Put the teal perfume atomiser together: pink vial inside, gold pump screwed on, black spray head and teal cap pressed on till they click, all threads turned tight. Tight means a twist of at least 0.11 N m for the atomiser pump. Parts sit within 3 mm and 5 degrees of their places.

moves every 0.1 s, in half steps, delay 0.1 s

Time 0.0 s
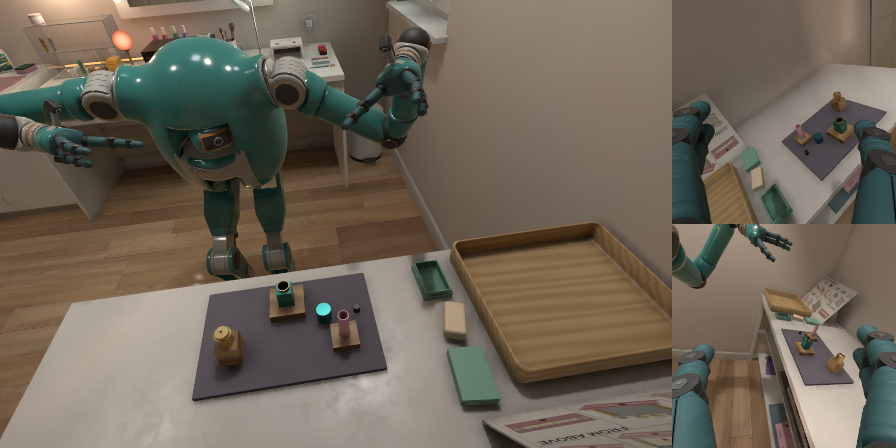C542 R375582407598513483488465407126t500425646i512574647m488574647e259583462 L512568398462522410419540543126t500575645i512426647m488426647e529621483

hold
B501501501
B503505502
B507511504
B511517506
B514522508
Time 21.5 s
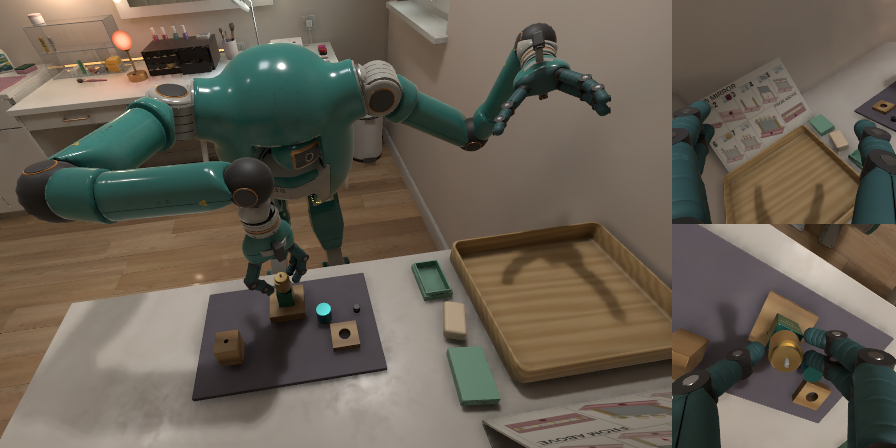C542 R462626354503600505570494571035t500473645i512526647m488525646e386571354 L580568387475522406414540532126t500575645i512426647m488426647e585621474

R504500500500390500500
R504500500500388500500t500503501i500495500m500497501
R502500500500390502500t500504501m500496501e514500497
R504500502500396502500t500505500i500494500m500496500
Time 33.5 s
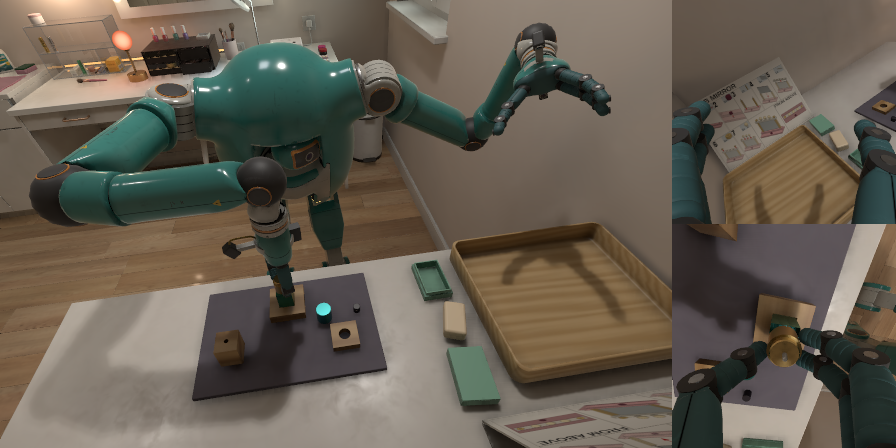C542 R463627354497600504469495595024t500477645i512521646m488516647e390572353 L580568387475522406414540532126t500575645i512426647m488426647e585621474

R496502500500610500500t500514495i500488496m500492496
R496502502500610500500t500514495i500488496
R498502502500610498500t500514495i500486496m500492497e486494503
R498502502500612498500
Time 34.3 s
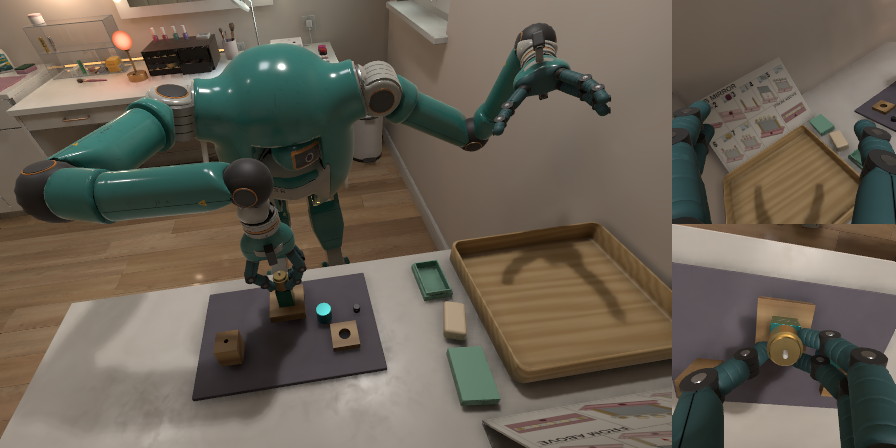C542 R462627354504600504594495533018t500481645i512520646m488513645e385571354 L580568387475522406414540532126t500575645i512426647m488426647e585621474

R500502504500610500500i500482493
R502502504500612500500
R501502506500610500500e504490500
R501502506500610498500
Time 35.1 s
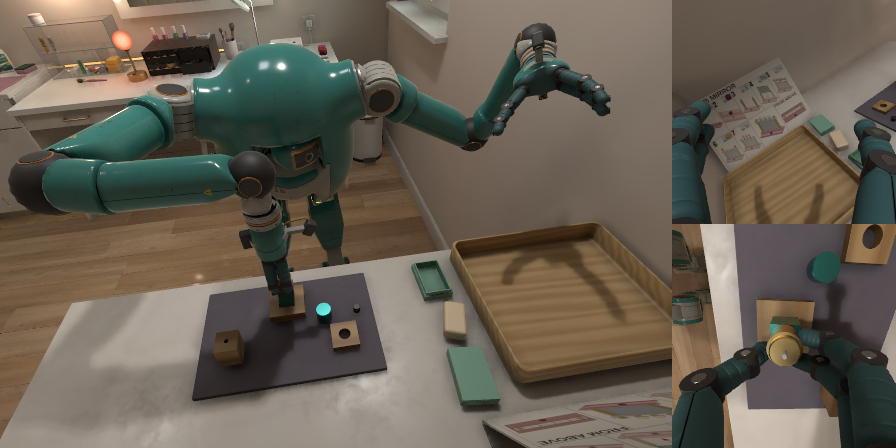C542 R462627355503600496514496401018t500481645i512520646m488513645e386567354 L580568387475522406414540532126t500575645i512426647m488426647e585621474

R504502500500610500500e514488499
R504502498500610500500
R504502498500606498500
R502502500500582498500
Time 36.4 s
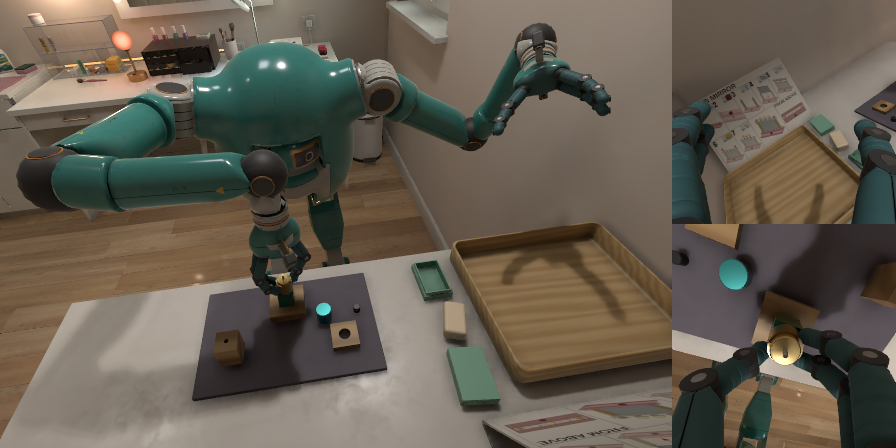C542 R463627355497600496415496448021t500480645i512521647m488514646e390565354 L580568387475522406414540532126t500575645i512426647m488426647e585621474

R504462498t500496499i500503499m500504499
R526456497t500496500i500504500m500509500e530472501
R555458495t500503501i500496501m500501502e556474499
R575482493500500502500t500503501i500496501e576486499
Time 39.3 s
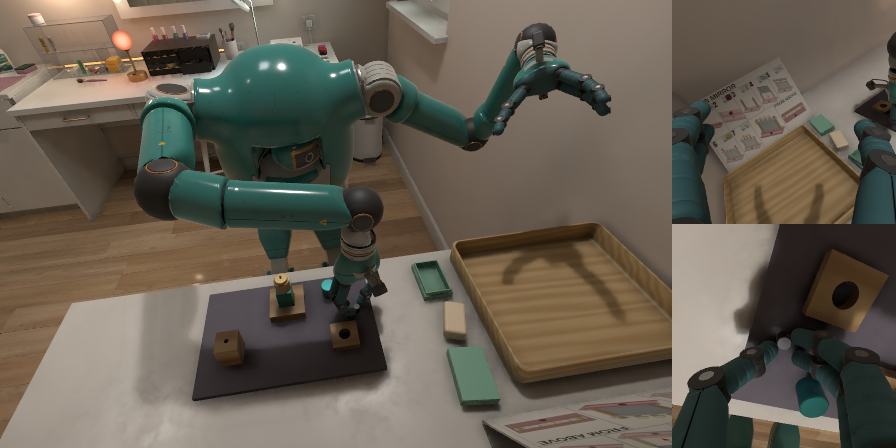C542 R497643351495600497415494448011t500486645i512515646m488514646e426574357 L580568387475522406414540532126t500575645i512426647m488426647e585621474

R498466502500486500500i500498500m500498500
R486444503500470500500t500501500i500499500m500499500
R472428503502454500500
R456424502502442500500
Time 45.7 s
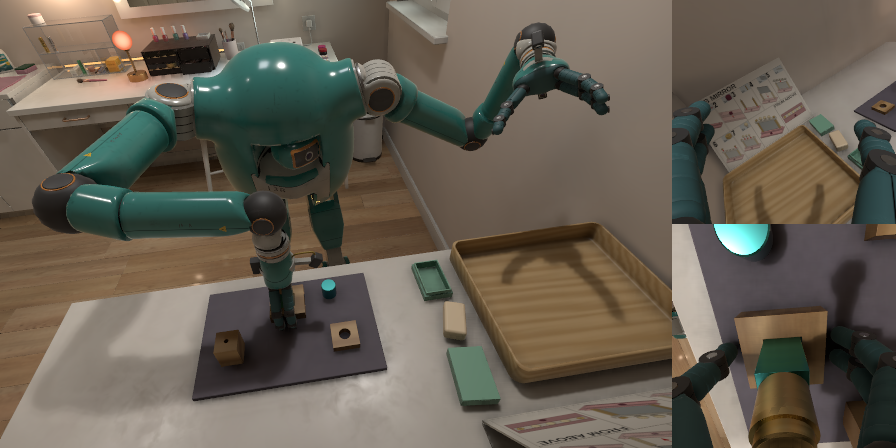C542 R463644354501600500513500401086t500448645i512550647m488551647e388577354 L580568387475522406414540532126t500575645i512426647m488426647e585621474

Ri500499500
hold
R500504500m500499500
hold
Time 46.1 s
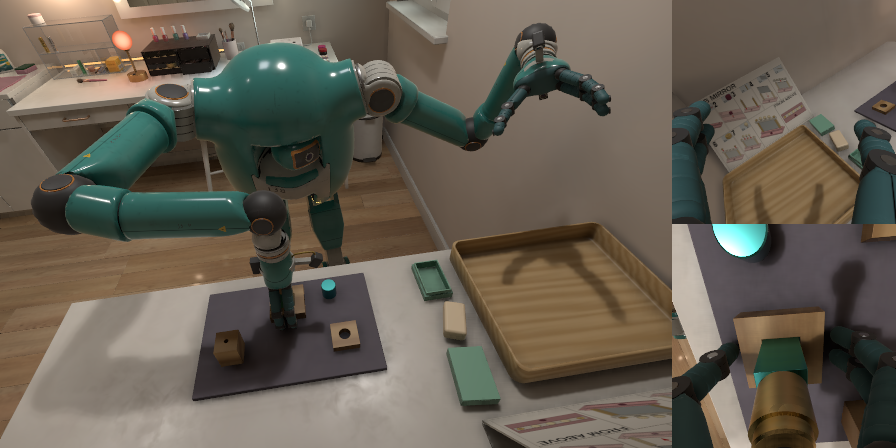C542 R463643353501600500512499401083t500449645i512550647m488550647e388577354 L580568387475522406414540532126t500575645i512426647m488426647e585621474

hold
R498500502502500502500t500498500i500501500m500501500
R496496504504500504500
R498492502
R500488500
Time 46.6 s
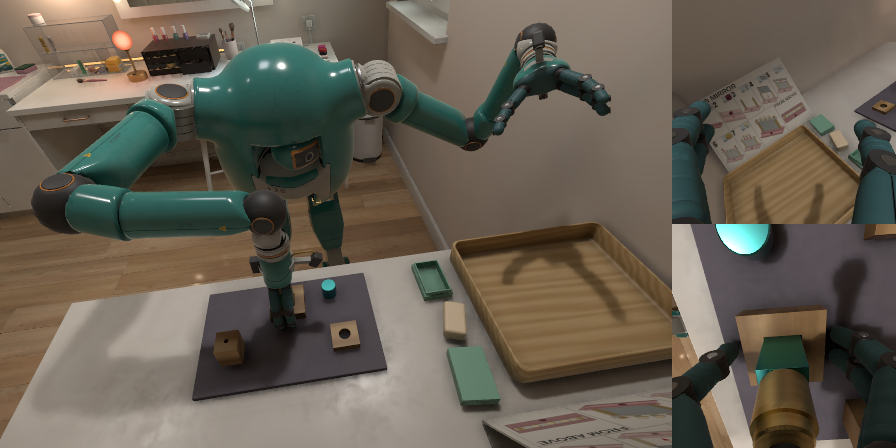C542 R462643354499600501512501401085t500448645i512550647m488550647e388576354 L580568387475522406414540532126t500575645i512426647m488426647e585621474

R500486500
R500488500
hold
hold
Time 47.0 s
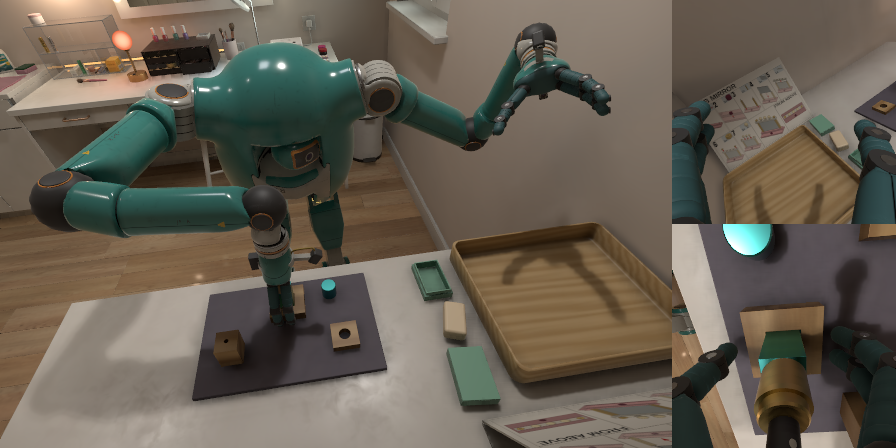C542 R462640354499600501513501401085t500448645i512550647m488551647e388575354 L580568387475522406414540532126t500575645i512426647m488426647e585621474

hold
R500476500
R500452500t500505500i500496500m500496500
R510434503498506496500t500513500i500488500m500488500
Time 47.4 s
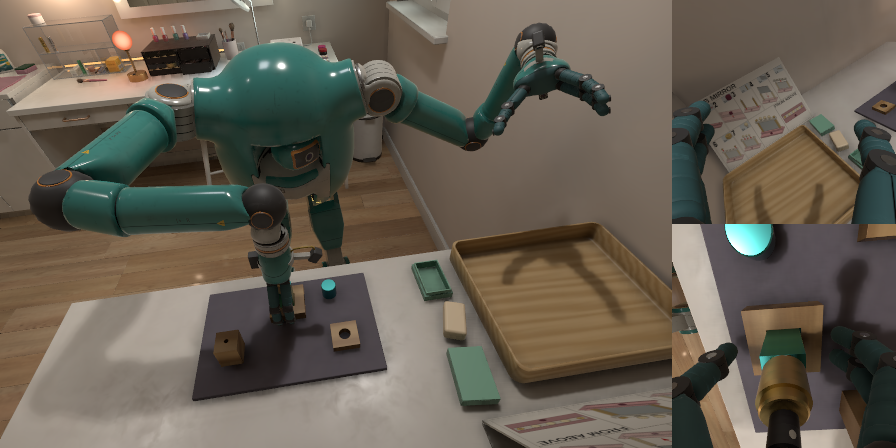C542 R462638354499600501513501401085t500448645i512550647m488551647e388574354 L580568387475522406414540532126t500575645i512426647m488426647e585621474

R521432508497514492500i500488500m500488500
R544460518492532483500i500488500m500488500e514478499
R566494528487552473500t500504500i500488500m500488500e520494498
R570514529487558467500t500508500i500488500m500488500
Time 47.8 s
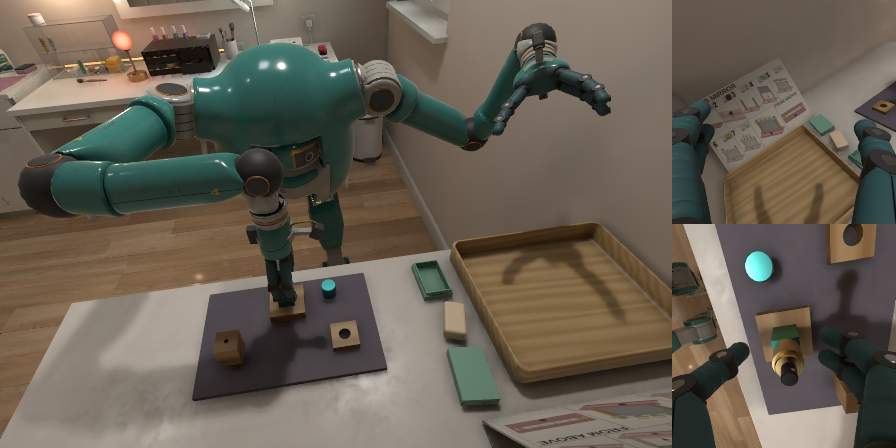C542 R468626356506600497500497400062t500460645i512539647m488539647e389568354 L580568387475522406414540532126t500575645i512426647m488426647e585621474

R564522526491554465500t500511500i500495500m500495500
R546532521495544471500t500506500i500496500m500495500
R533534515498532478500t500501500i500497500
R517522508499518488500t500503500i500498500
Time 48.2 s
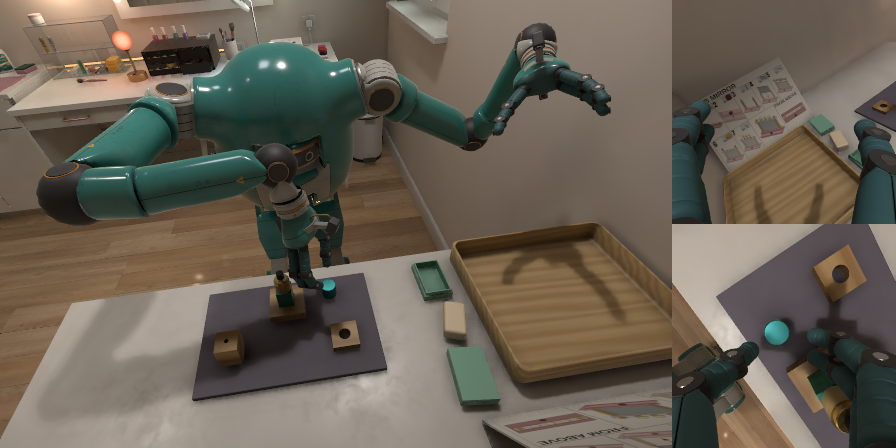C542 R480629361523596485464495407044t500468645i512529647m488530647e394572353 L580568387475522406414540532126t500575645i512426647m488426647e585621474

Rt500502500m500499500
Rt500503500i500499500
Rt500501500m500499500
R498502500t500501500m500501500
R498512498t500501500m500501500
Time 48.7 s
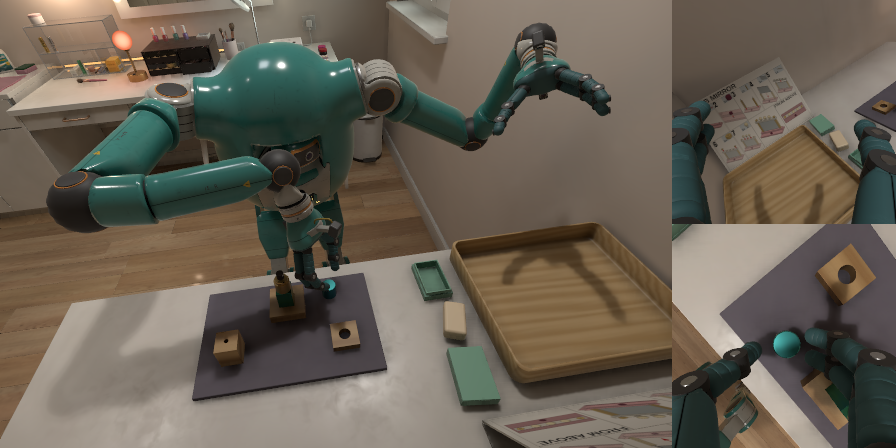C542 R484633362528594482453497412039t500471645i512527647m488527647e395575353 L580568387475522406414540532126t500575645i512426647m488426647e585621474

R498522498m500501500
R500530500m500499500
R500530500t500504500i500496500m500496500e500512500
R500524500t500505500i500495500m500495500
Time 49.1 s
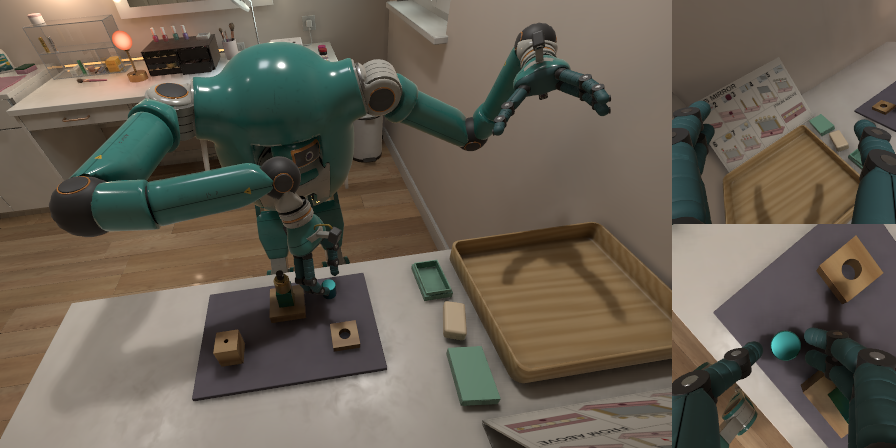C542 R483636362528594482453497412038t500472645i512526647m488528647e395578353 L580568387475522406414540532126t500575645i512426647m488426647e585621474

R500516500t500505500i500495500m500495500
Rt500505500i500495500m500495500
Rt500505500i500495500m500495500
R500500500t500505500i500495500m500495500
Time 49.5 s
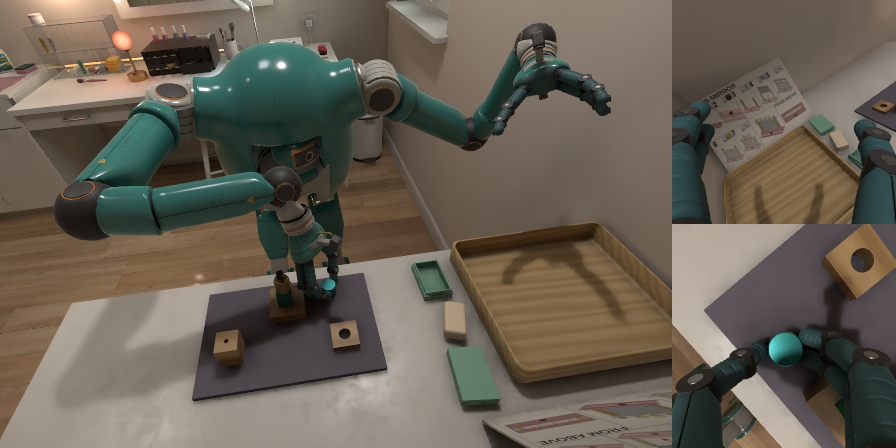C542 R483641362528594482453497412027t500477645i512521647m488522647e395580353 L580568387475522406414540532126t500575645i512426647m488426647e585621474

Rt500499500i500500499m500495500
R500496500500498500500t500505498i500495498m500496499
R498478500500492500500t500514494i500489496m500491496
R496454498500486502500t500521492i500485495m500488495
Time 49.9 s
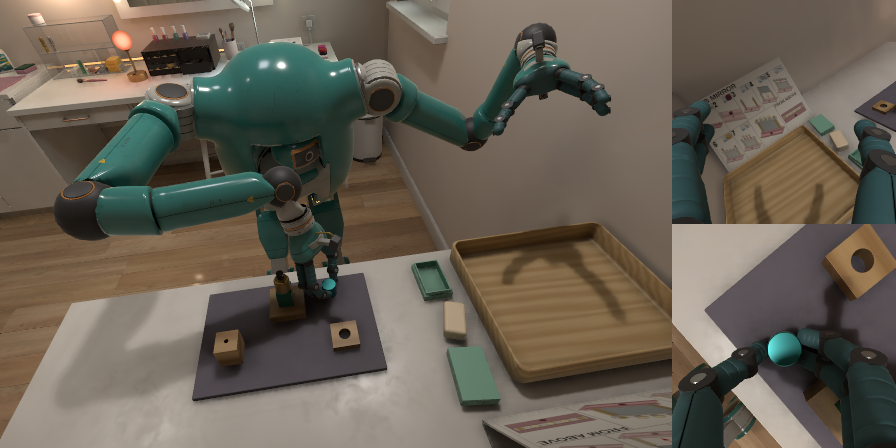C542 R483641362528594482453497412024t500478646i512520647m488519647e395580353 L580568387475522406414540532126t500575645i512426647m488426647e585621474

R490440495502478504500t500516494i500488496m500490496
R483434492501472506500
R475438490501468506500
R471444489501468506500i500487496m500489496
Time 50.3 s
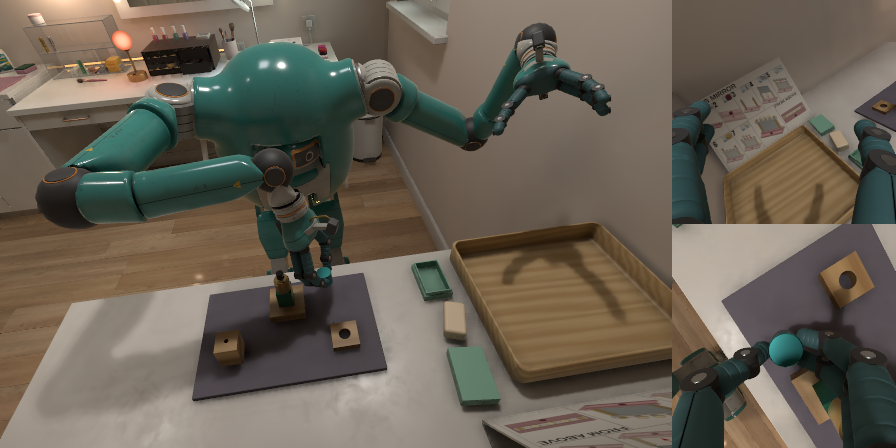C542 R482631361528595486465497406021t500480645i512519646m488518646e391572353 L580568387475522406414540532126t500575645i512426647m488426647e585621474

R465450487502468504500
R459454484502468504500t500516494
R451460483502468504500i500486496m500488496
R446466481502470502500t500517493i500486495
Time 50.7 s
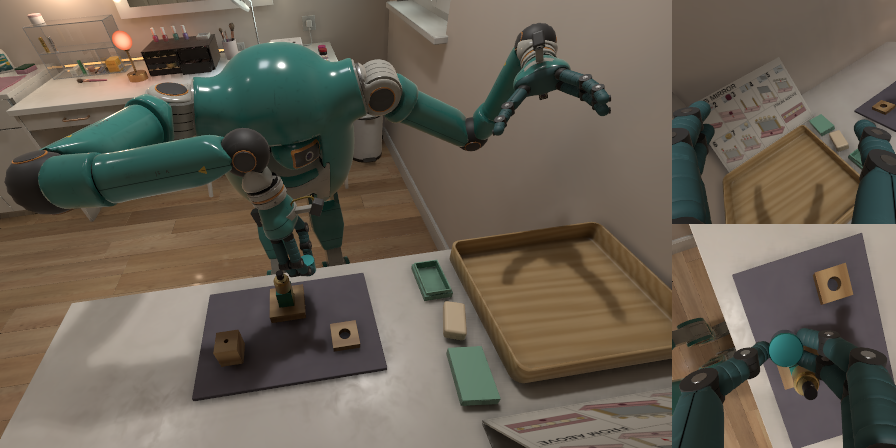C542 R473617358528596494492497400021t500480645i512519646m488518646e383566355 L580568387475522406414540532126t500575645i512426647m488426647e585621474

R448480481502474502500e448486517
R455492484502480502500i500485495m500487495e460494514
R475496492t500518493
R492500497
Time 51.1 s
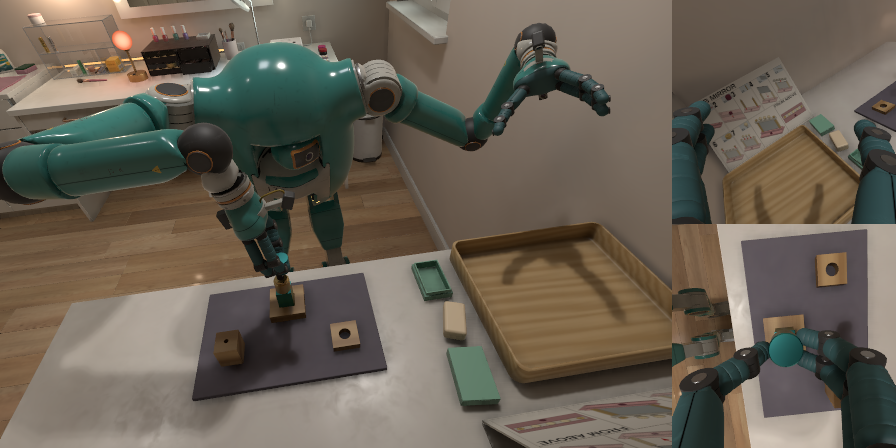C542 R462612354527596501512497401021t500480645i512519646m488518646e372564359 L580568387475522406414540532126t500575645i512426647m488426647e585621474

Rt500519492i500484494
Rm500486495
R500502500t500520492
R500506500498500498500i500483494
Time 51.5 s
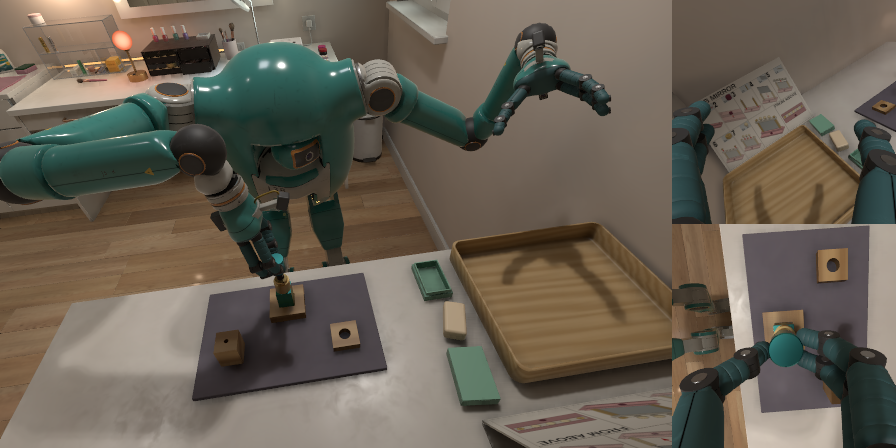C542 R462612354527596501513498401021t500481645i512519646m488518646e372564359 L580568387475522406414540532126t500575645i512426647m488426647e585621474

R502514500
R502520500498500498500
R502524500
R500524500
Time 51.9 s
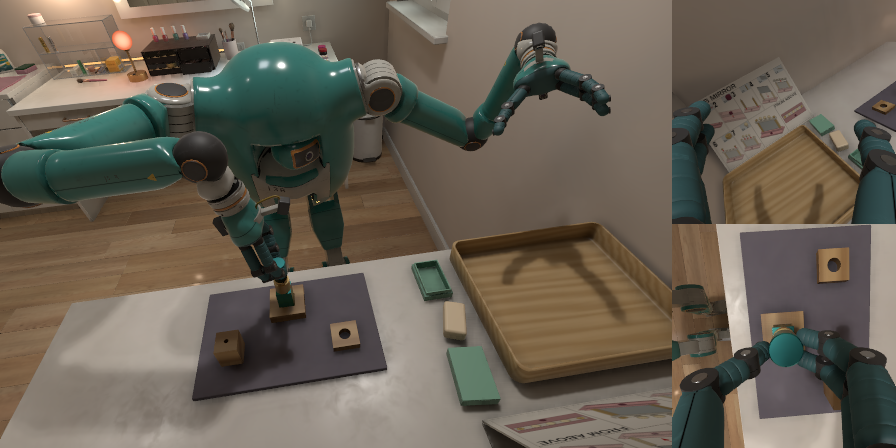C542 R462616354528596500513496401020t500481645i512519646m488518646e371566359 L580568387475522406414540532126t500575645i512426647m488426647e585621474

R500522500t500515494i500487496m500489496
R500516500t500505498i500495499m500496499
R500510500t500499500i500501500m500501500
Rt500498500i500502500m500502500
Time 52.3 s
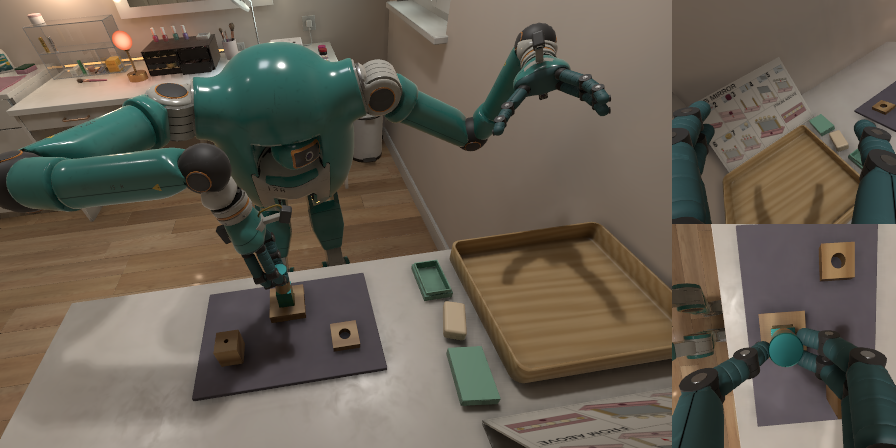C542 R462620354528596500513496401021t500480645i512520647m488518646e371568359 L580568387475522406414540532126t500575645i512426647m488426647e585621474

Rt500497500i500503500m500503500
Rt500496500i500504500m500504500
R500502500t500488500i500512500m500513500
Rt500481500i500519500m500520500
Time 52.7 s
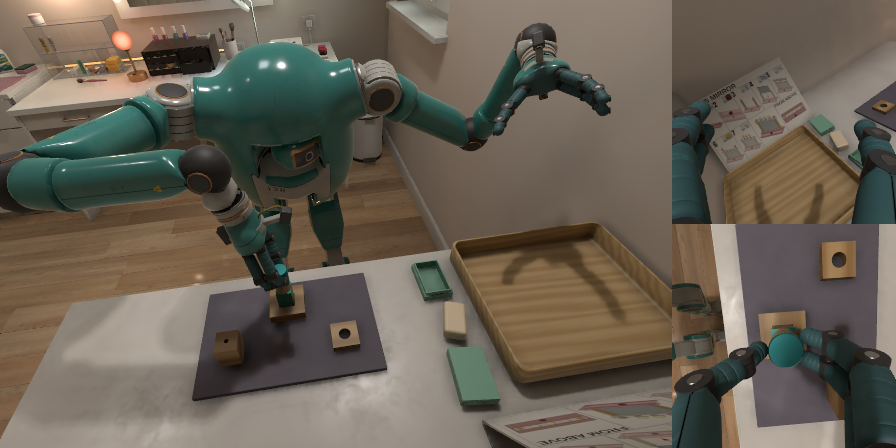C542 R462620354528596500513496401030t500476645i512524647m488522646e371569359 L580568387475522406414540532126t500575645i512426647m488426647e585621474

Rt500475500i500524499m500525500
Rt500481500i500519499m500520500
Ri500512500
hold
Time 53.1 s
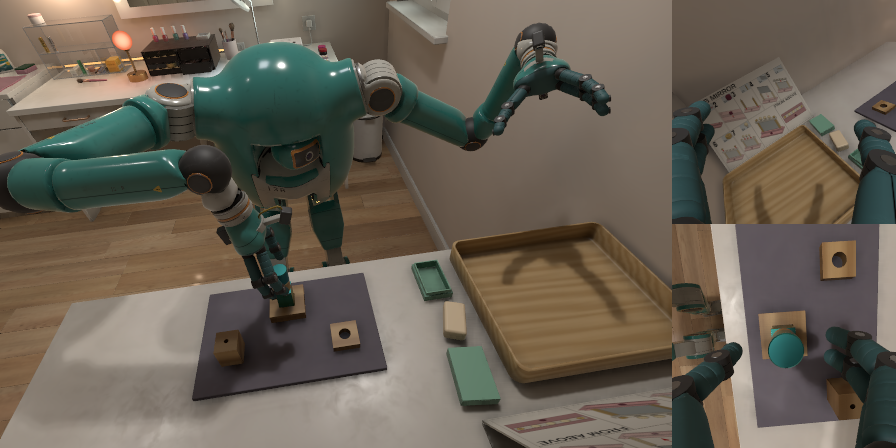C542 R462620354528596500513496401080t500451645i512548646m488548647e371569359 L580568387475522406414540532126t500575645i512426647m488426647e585621474

Ri500502500
R500502500500500502500
R502510500501500514500
R506522499501500530500
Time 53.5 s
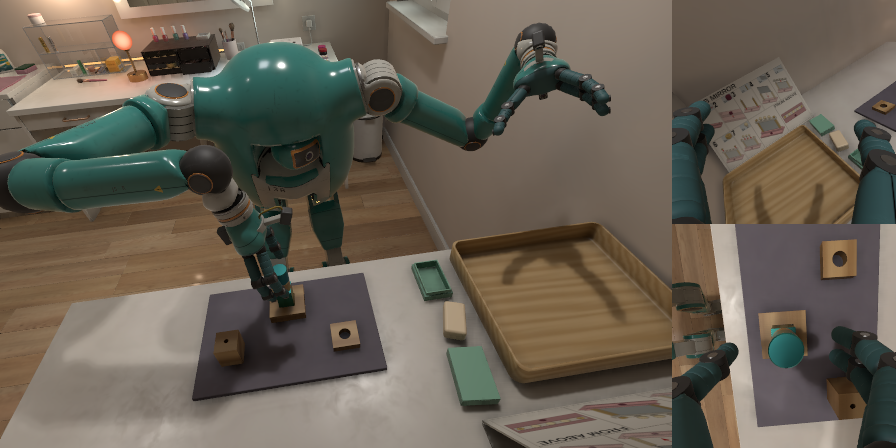C542 R462621354526596500513497401085t500448645i512551647m488551647e371569359 L580568387475522406414540532126t500575645i512426647m488426647e585621474

R508538499500500538500
R506554499501500536500
R504562498500500522500e549516489
R502560500499500508500
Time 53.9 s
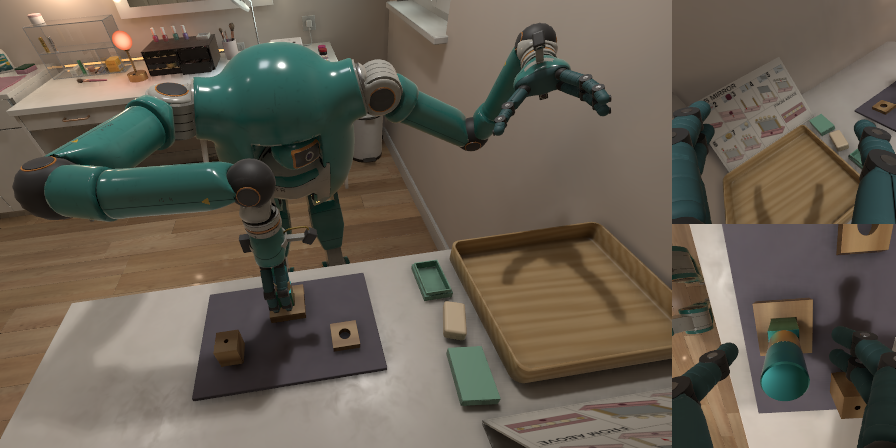C542 R462629354503600501513500401085t500448645i512551647m488551647e385569354 L580568387475522406414540532126t500575645i512426647m488426647e585621474

R500548500
R500536500
R498522500
R500512500
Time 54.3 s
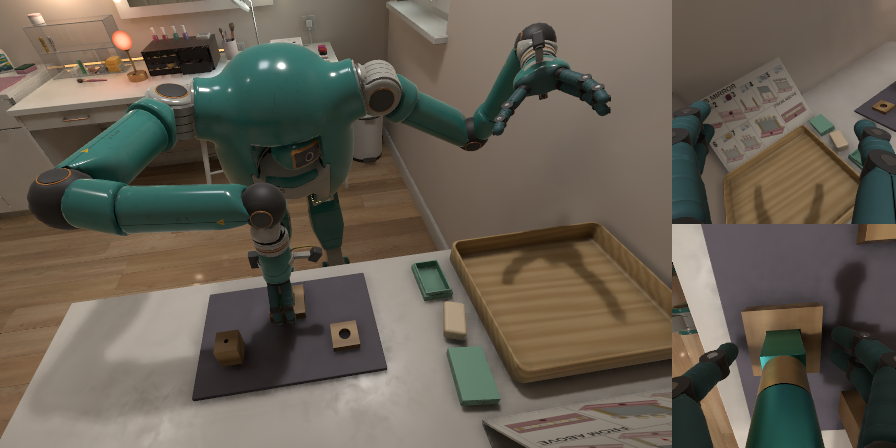C542 R462640354500600501513501401085t500448645i512551647m488551647e388574354 L580568387475522406414540532126t500575645i512426647m488426647e585621474

R500512500
R500516500
R500518502
R498524502
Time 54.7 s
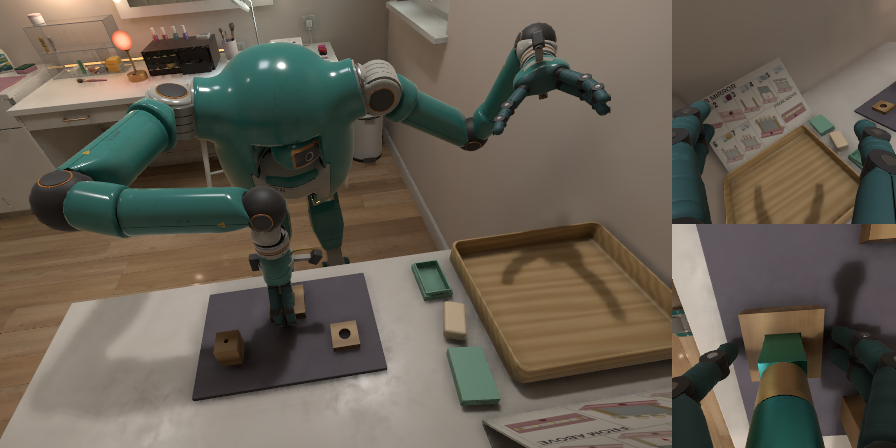C542 R463641354500600500513500401085t500448645i512551647m488551647e388575354 L580568387475522406414540532126t500575645i512426647m488426647e585621474

R498528502
R498532502
hold
R496528502
R496512502
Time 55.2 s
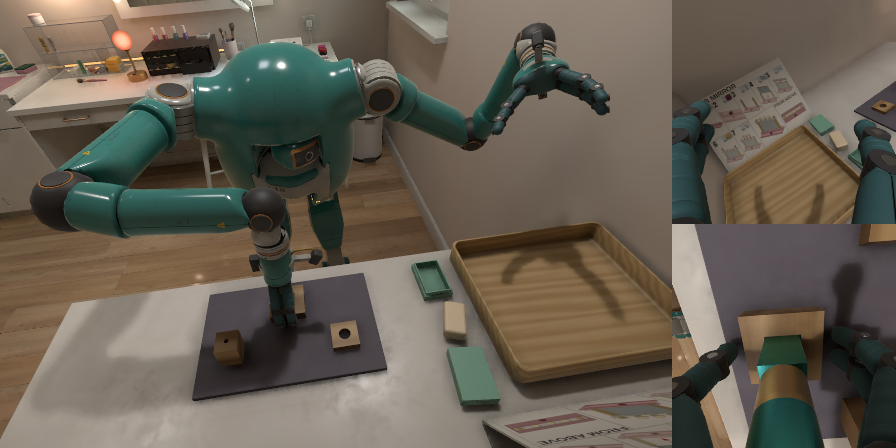C542 R463642354501600500513499401085t500448645i512551647m488551647e388576354 L580568387475522406414540532126t500575645i512426647m488426647e585621474

R496492502
R498478502
R500470500
R500478500
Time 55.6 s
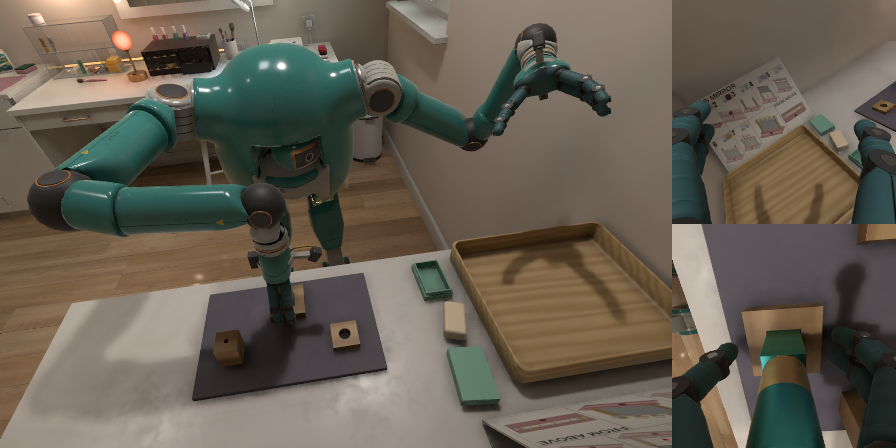C542 R463639354500600501513501401085t500448645i512551647m488551647e388575354 L580568387475522406414540532126t500575645i512426647m488426647e585621474

hold
hold
hold
R500474500
R500444502e502464502
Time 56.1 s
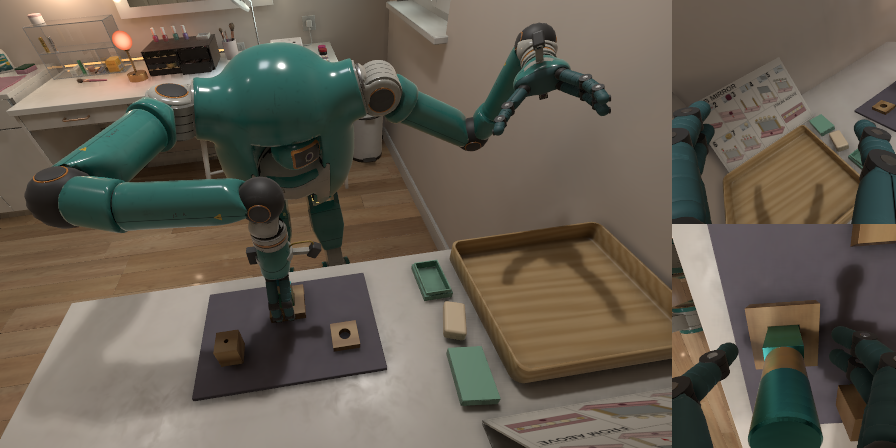C542 R462637354500600501513501401085t500448645i512551647m488551647e388573354 L580568387475522406414540532126t500575645i512426647m488426647e585621474

R495420508498500498500e493450505
R490408515494500495500e485448509
R482404524489500491500e468446515
R475404532483500488500
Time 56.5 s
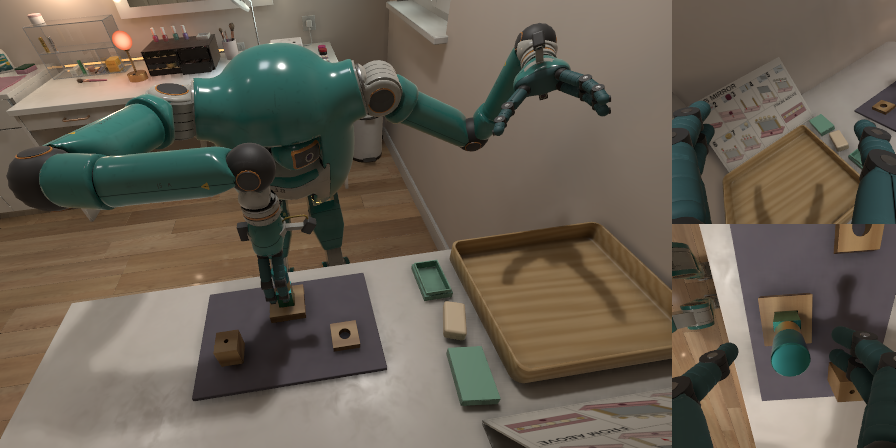C542 R462621355502600498513498401085t500448645i512551647m488551647e385564355 L580568387475522406414540532126t500575645i512426647m488426647e585621474

R472404536481500486500
R470408539481500484500
R472408538479500484500
R472412538481500486500
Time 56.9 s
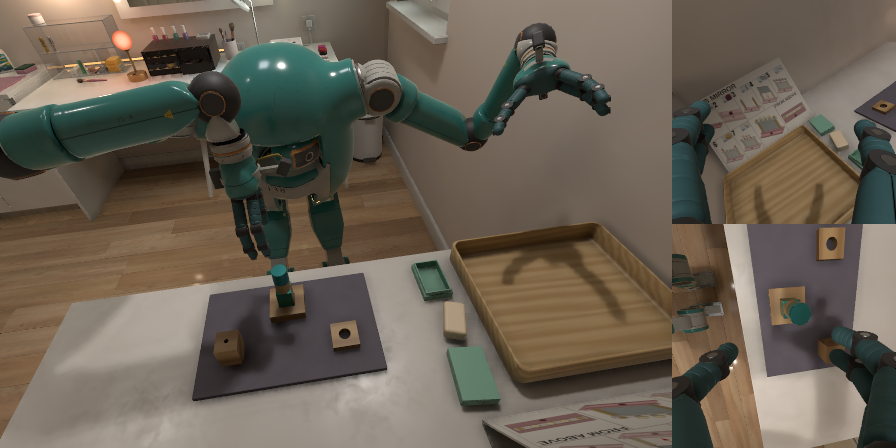C542 R456600363512598484512483402085t500448645i512551647m488551647e375552360 L580568387475522406414540532126t500575645i512426647m488426647e585621474

R477428532487500491500
R482448524493500493500
R491472513
R498492504498500500500
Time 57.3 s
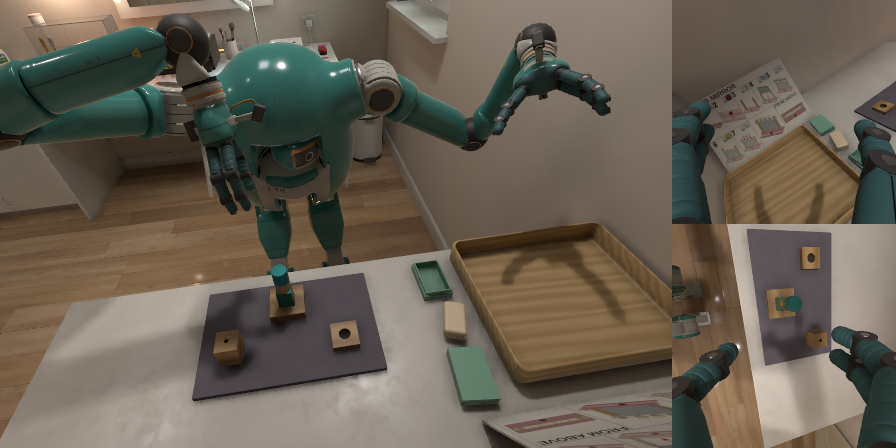C542 R451584369521594473510471405085t500448645i512551647m488551647e368544366 L580568387475522406414540532126t500575645i512426647m488426647e585621474

hold
R500502500
hold
hold
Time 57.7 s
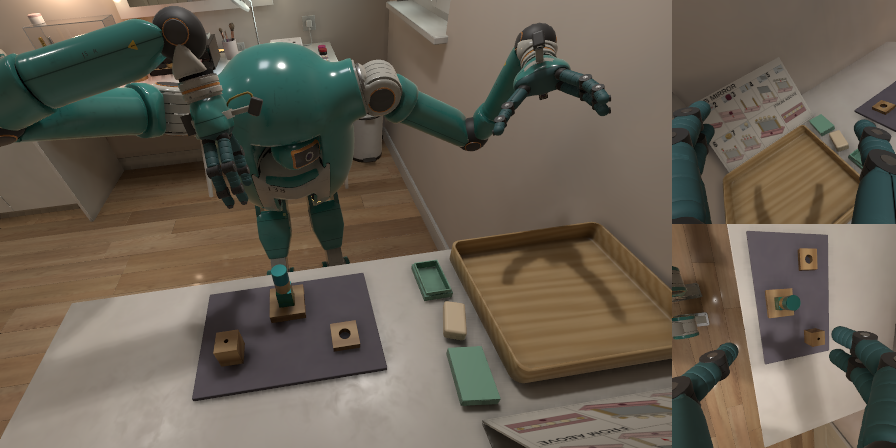C542 R450583370521594472510470405085t500448645i512551647m488551647e368544367 L580568387475522406414540532126t500575645i512426647m488426647e585621474

hold
hold
hold
hold
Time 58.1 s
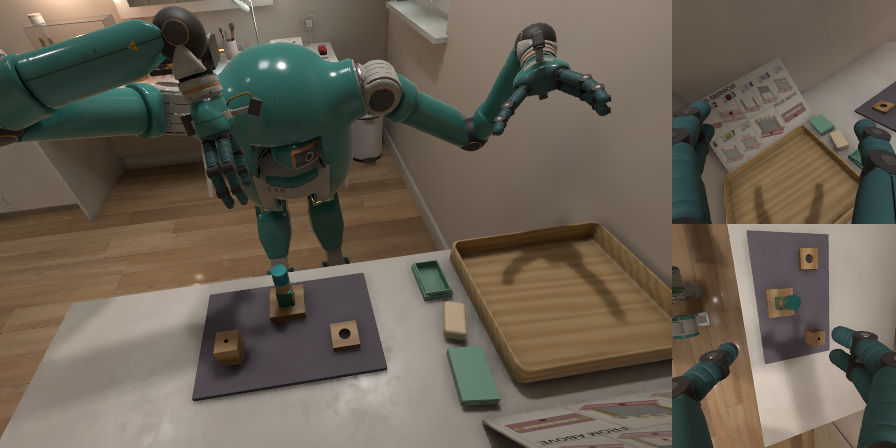C542 R450583370521594473510470405085t500448645i512551647m488551647e368544367 L580568387475522406414540532126t500575645i512426647m488426647e585621474

hold
